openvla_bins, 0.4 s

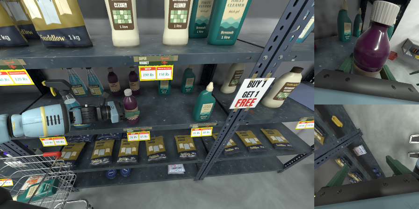R 358 539 482, -11 33 94, -24 91 -35, 110. L -116 20 603, 87 -13 48, 46 55 -69, 66. Base. Head 10 39. Camera 1372, 0 -78 -63

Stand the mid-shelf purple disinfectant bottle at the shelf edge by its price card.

128 128 128 128 128 128 255 128 129 128 129 128 128 109 128 128 128 128 128
